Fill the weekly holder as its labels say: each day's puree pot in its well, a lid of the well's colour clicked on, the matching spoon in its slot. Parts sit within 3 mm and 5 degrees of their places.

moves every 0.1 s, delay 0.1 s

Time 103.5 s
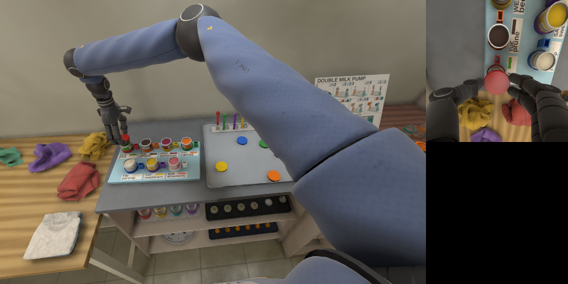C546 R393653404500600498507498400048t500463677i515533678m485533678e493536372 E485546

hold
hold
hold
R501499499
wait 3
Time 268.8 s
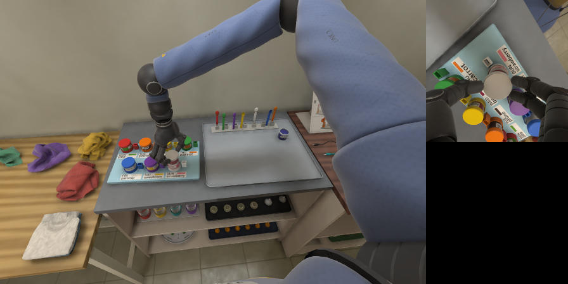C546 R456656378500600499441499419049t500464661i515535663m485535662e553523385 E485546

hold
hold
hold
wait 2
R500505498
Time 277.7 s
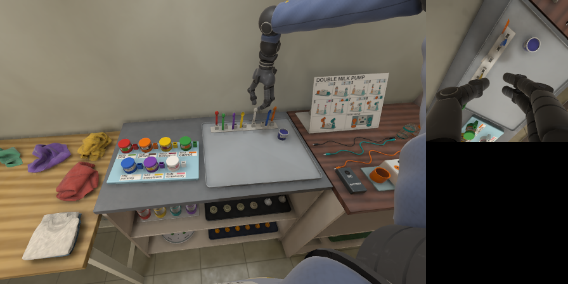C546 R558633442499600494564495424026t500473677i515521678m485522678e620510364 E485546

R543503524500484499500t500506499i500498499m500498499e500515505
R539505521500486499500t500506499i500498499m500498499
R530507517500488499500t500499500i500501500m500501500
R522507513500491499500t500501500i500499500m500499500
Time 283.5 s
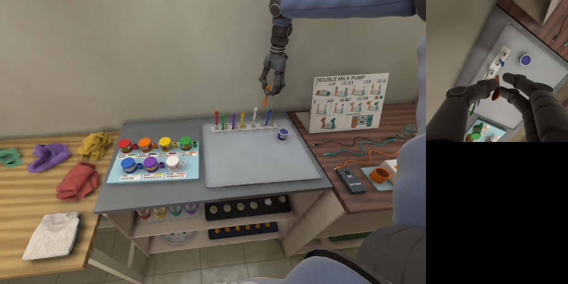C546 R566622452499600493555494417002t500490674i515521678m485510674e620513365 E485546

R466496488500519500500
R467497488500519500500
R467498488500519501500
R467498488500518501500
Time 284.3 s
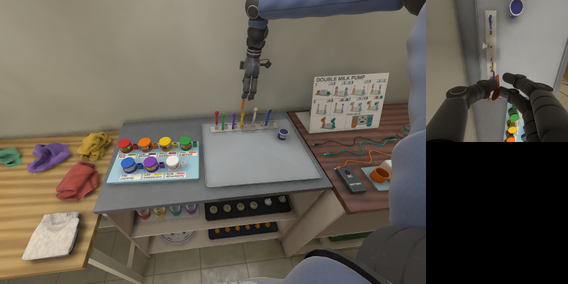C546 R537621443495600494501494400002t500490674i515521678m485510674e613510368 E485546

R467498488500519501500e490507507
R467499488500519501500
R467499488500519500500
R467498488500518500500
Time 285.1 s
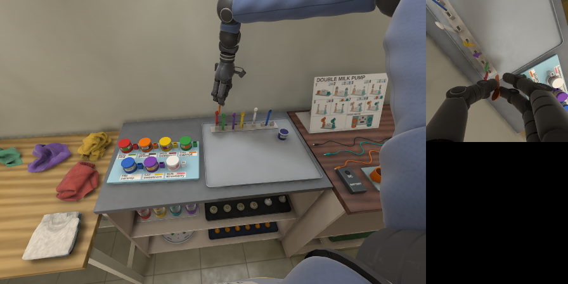C546 R508621433493600498447494415002t500490674i515521678m485510674e602512373 E485546

R466498487500519501500e482503507
R466499487500518501500
R467499488500519500500
R467498488500519500500
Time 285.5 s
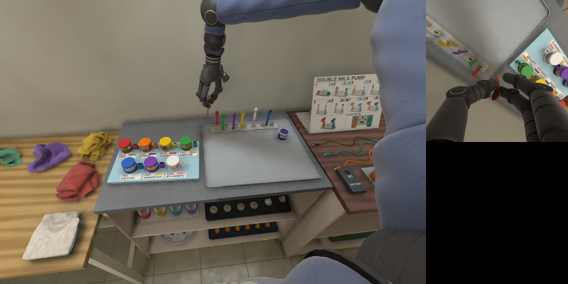C546 R494621429492600500426494434002t500490674i515521678m485510674e594510376 E485546

R466498488500519501500
R465499487500519501500e476503507
R465499487500519500500e471491504
R466498488500518500500e470490503
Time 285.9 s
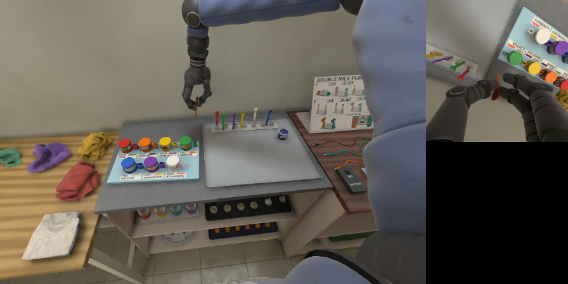C546 R480621424493600502409494458002t500490674i515521678m485510674e584511378 E485546

R467498488500518500500e472500505
R468500488500519501500e475506506
R467501488500519501500
R466501488500519501500
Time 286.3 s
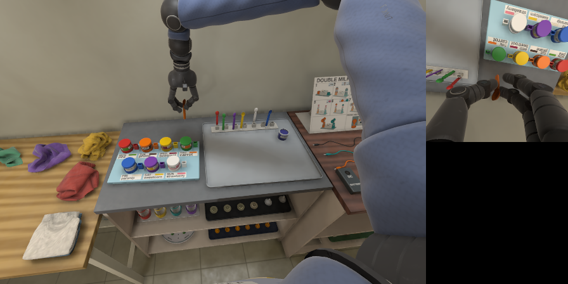C546 R466622419494600504401494485002t500490674i515521678m485510674e572509380 E485546

R466501488500518500500e466496501
R466502488500518500500e463491499
R466503487500519500500e466500501
R467506487500519501500
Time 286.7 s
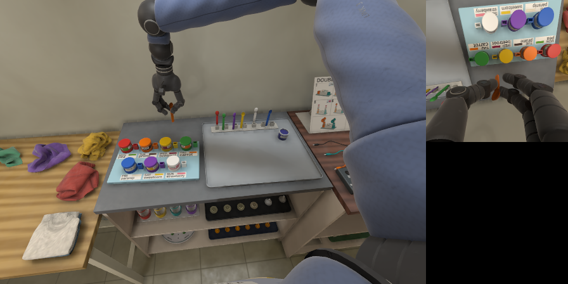C546 R452623414495600506401494513002t500490674i515521678m485510674e558508381 E485546

R469508489500519501500
R469510490500519500500
R469513489500519500500e464509500
R471516489501518500500e465502497
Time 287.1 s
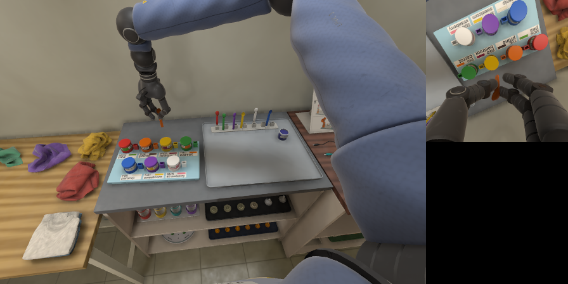C546 R438627410497600506409494541002t500490674i515521678m485510674e545513382 E485546

R475520489501518500500e468507498
R479524491500518500500
R486524495500515500500
R492521498500511501500
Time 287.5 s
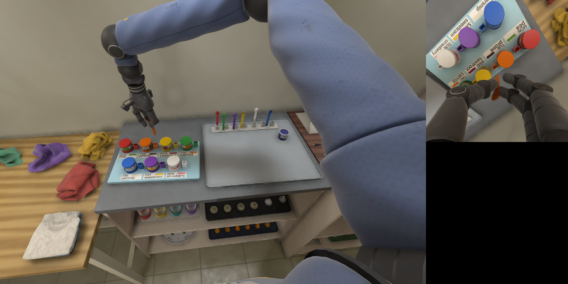C546 R429637407499600507423495564002t500490674i515521678m485510674e532516381 E485546

R497516497500506501500
R499509498
R499503498501500500500
hold
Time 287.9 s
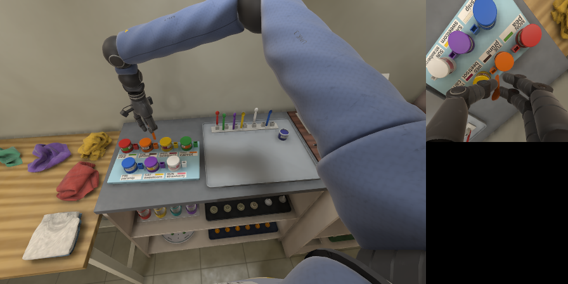C546 R427644406499600507429494570002t500490674i515521678m485510674e529522382 E485546

R499499498
hold
hold
hold
hold
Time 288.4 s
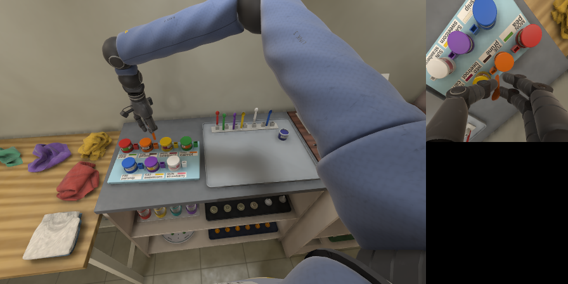C546 R427644406499600508429494570002t500490674i515521678m485510674e529522382 E485546

R500499499
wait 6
R499501494496500499500
R499503491493499498500
R499505493494499499500
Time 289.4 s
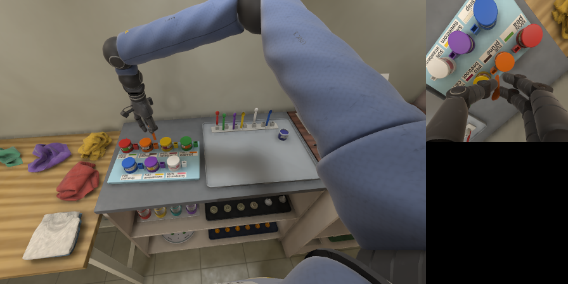C546 R427644406500600505429496570002t500490674i515521678m485510674e529523382 E485546

R499505497e495505500
R500506498
R499506499
R499508499501503500500
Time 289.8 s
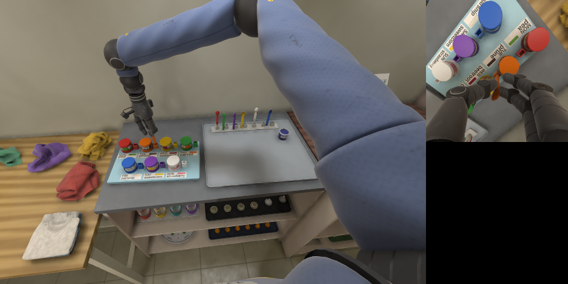C546 R427647404501600500428501569002t500490674i515521678m485510674e527525382 E485546

R499510499500506500500
R499512499500508500500
R499511499500509500500
R499508499500507500500
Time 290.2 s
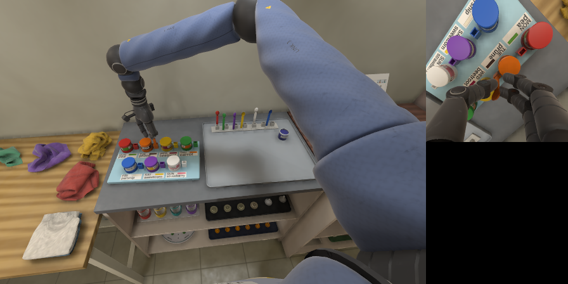C546 R427652404501600500433500575002t500490674i515521678m485510674e527529383 E485546

R499504499501505500500
hold
R499499498
hold
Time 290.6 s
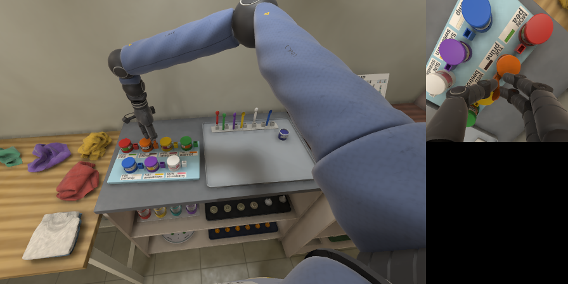C546 R427654404501600501440500580002t500490674i515521678m485510674e527531383 E485546

hold
Rt500501500m500498500
Rt500499500m500499500
Rt500499500i500502500m500501500
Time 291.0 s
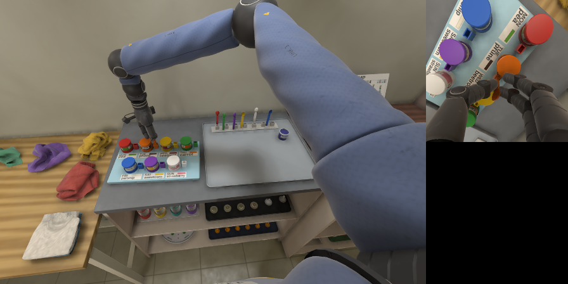C546 R427654404501600501440500580003t500490675i515521678m485510675e527531383 E485546

Rt500497500i500503500m500503500
Rt500497500i500503500m500504500
Ri500501500
Rt500493501i500497500m500503501
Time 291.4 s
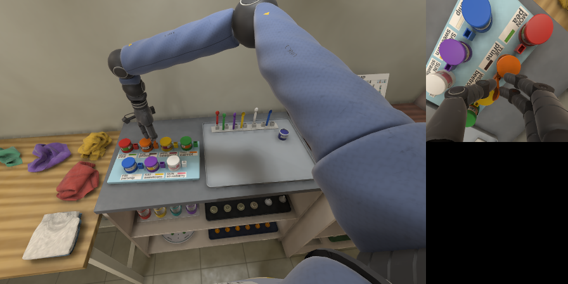C546 R427654404501600501440500580008t500487675i515523678m485513675e527531383 E485546

Rt500493501i500497500m500504502
Rt500494501m500505502
Rt500496501m500504502
hold
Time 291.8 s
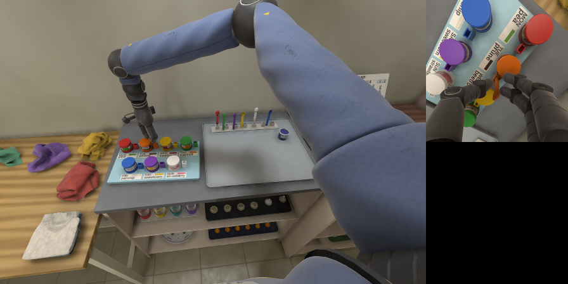C546 R427654404501600501440500580017t500480676i515521678m485518677e527531383 E485546

Rm500502501
hold
hold
hold
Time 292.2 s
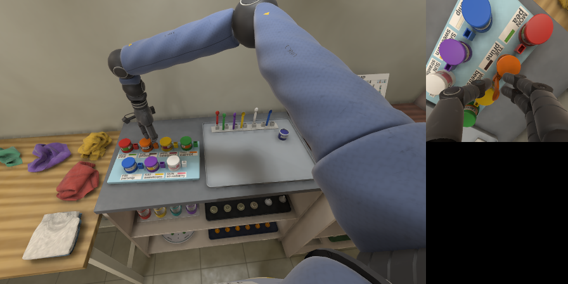C546 R427654404501600501440500580019t500478676i515520678m485520678e527531383 E485546

hold
hold
hold
hold
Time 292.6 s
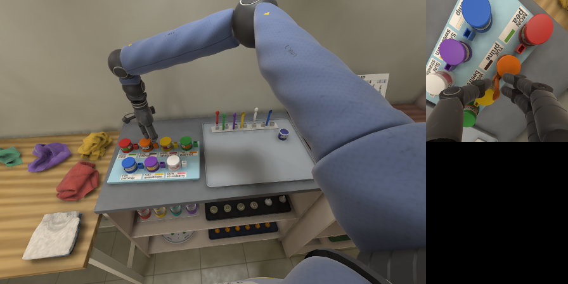C546 R427654404501600501440500580019t500478676i515520678m485520678e527531383 E485546

hold
hold
R500489499
R500479499e499488498
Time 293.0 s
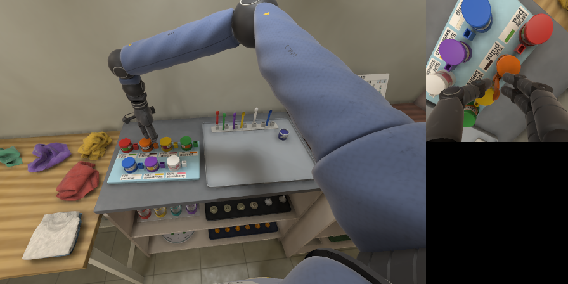C546 R427654404501600501440500580019t500478676i515520678m485520678e527531383 E485546

R500467498e498479496
R501462498500498499500e501479496
R506467502500491500500e506481497
R513478504500485500500
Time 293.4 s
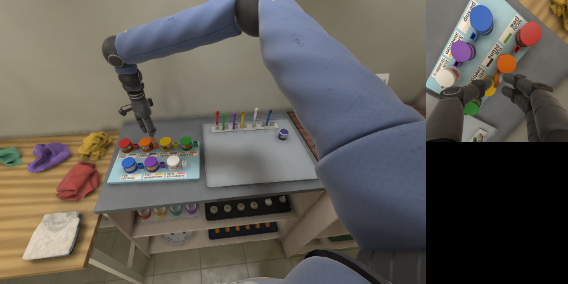C546 R427642404501600501439500579019t500478676i515520678m485520678e528523382 E485546

R518486506500482500500
R521490507500482500500
R522493507500482499500
R522494507501482499500
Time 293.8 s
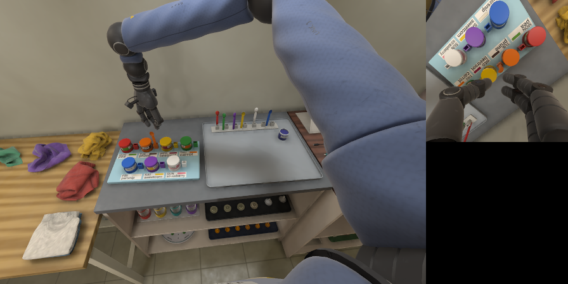C546 R435635407500600501421499562019t500478676i515520678m485520678e535516382 E485546

R521495507501482500500
R523496507500482500500e519490499
R523496507500482500500
R522496507501482500500
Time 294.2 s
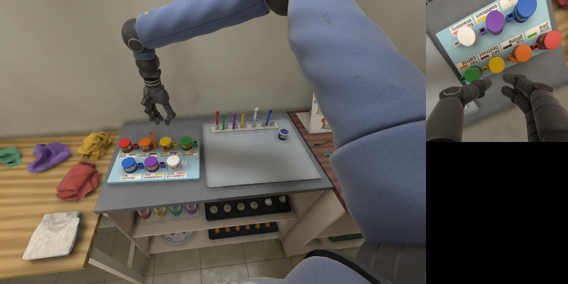C546 R445634411500600502407499537019t500478676i515520678m485520678e544512381 E485546

R522497506500482500500
R523497507500482500500
R522497507501482500500
R522497507501482500500
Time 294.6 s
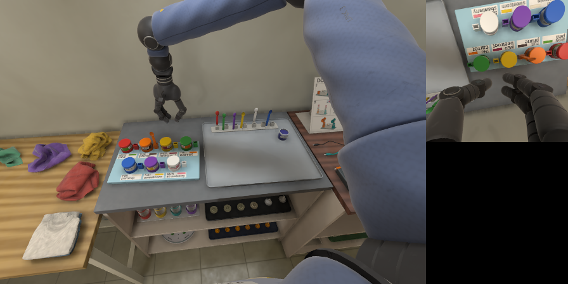C546 R455633414499600502401499511019t500478676i515520678m485520678e553508381 E485546

R523498507500482500500e516495498
R523499507500482500500e516494497
R522498507500482500500e516494497
R522498507501482500500
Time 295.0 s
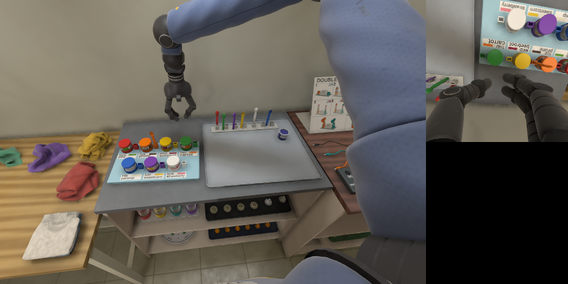C546 R465633418498600502401498483019t500478676i515520678m485520678e561505379 E485546

R522498508501482500500
R523498508500482500500
R523498507500482500500
R522499507500482500500e518504499
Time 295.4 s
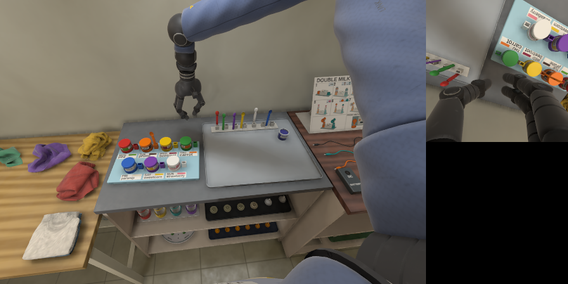C546 R475632422497600502410498456019t500478676i515520678m485520678e569502378 E485546

R522499507500482500500e520510501
R523499507500482500500e519508500
R522498507500482500500
R522498507500482500500e517506499
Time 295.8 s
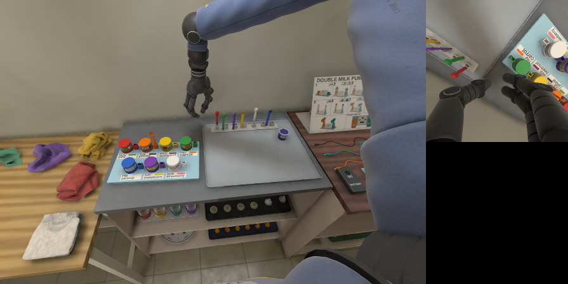C546 R485633426496600500426497433019t500478676i515520678m485520678e577504377 E485546

R522498507500482500500e520512500
R524499508500482500500e518511500
R523499508500482500500e517509499
R522498507500482500500e517512500
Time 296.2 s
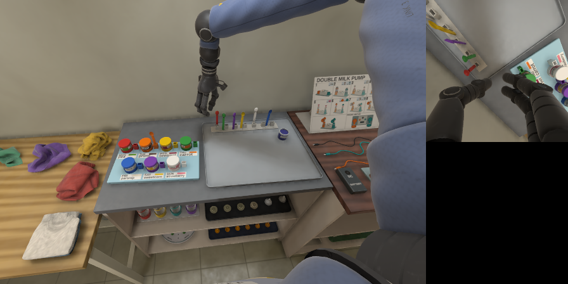C546 R495632430495600499447496415019t500478676i515520678m485520678e586506376 E485546

R522499506500482500500
R522499507500482500500
R522499507500482500500e511506499
R522499508500482500500e513512500
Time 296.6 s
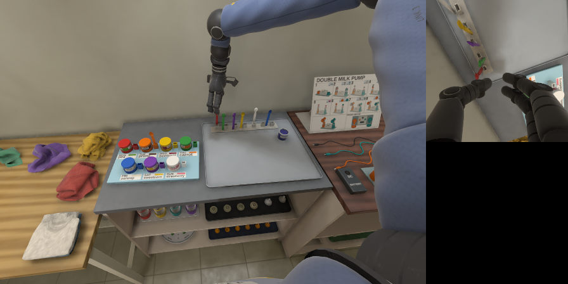C546 R505633433495600497472496404019t500478676i515520678m485520678e592508375 E485546

R523500507500482500500e511508499
R523500507500482500500
R522499507500482500500
R521500507500482500500
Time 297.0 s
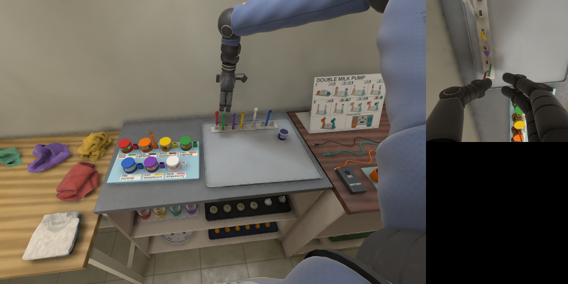C546 R515633437495600495499495400019t500478676i515520678m485520678e598510374 E485546

R521500507500482500500e506504499
R522500507500482499500e507511501
R523501507500482499500
R523502507500482500500
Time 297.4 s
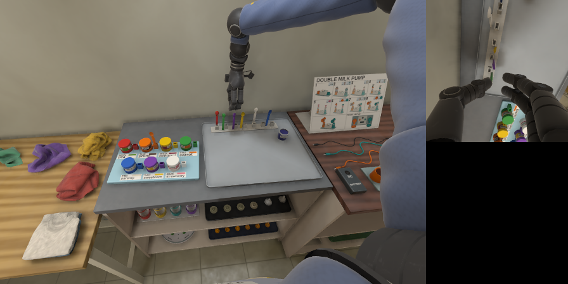C546 R525634441497600494527495404019t500478676i515520678m485520678e602511373 E485546

R522503507500482500500
R521504506500482500500
R519505506500484499500e502509502
R518507506500487499500e505516503
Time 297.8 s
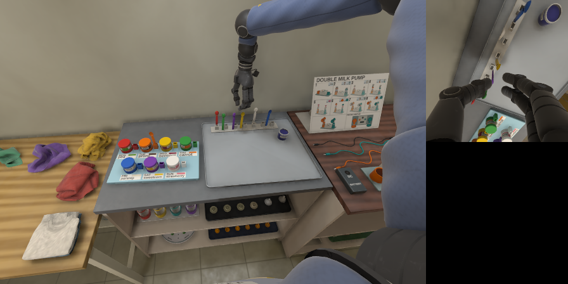C546 R534636444498600492552494415019t500478677i515520678m485520678e603511372 E485546

R512509503500492500500
R507508501
hold
hold
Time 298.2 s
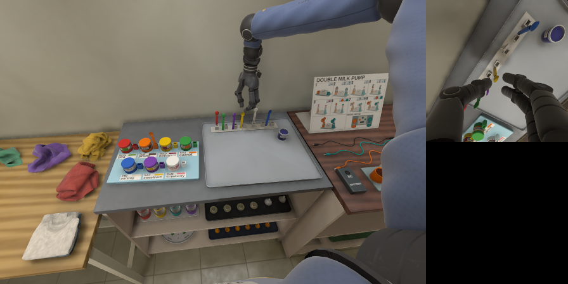C546 R540640446499600492563494422019t500478676i515520678m485520678e606515373 E485546

hold
hold
hold
hold
hold
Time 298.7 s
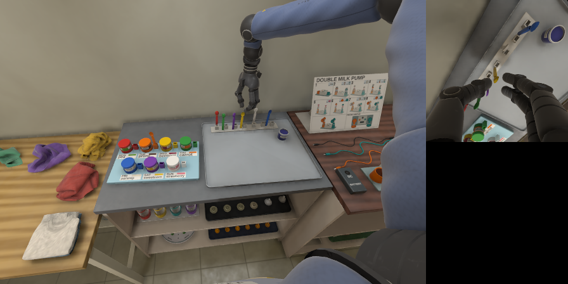C546 R540640447499600492562494422019t500478676i515520678m485520678e606515373 E485546

hold
hold
hold
R499498498
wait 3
R498503499500496500500
R498510500500493499500
R499523500
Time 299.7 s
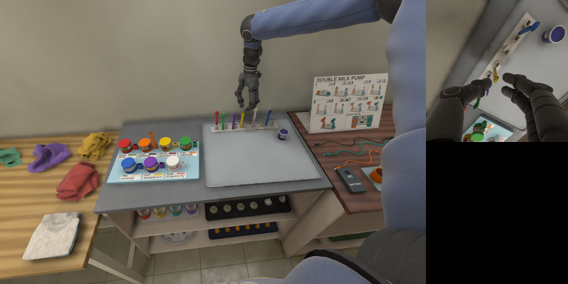C546 R540640447499600492564494423019t500478676i515520678m485520678e605515373 E485546

R499533499e499529508
R500533498e504535507
R501526499
R500513499
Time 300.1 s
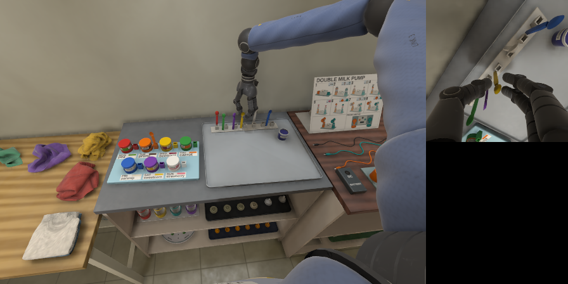C546 R540653447501600492567493426019t500478677i515520678m485520678e605524376 E485546

hold
hold
hold
Rt500502500m500498500
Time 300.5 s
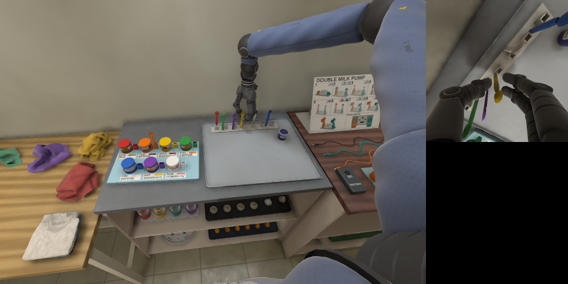C546 R540657447501600492567494426019t500478677i515520678m485520678e605527376 E485546

Rt500504499m500495498
Rt500504499
Rt500504499m500495498
R499498498t500504499m500496498
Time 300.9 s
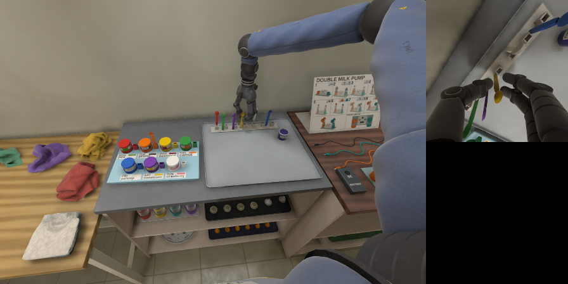C546 R540657447501600492567494426014t500481676i515520678m485517677e605527376 E485546

Rm500496498
Rt500504499m500496499
Rt500504500
Rm500497500
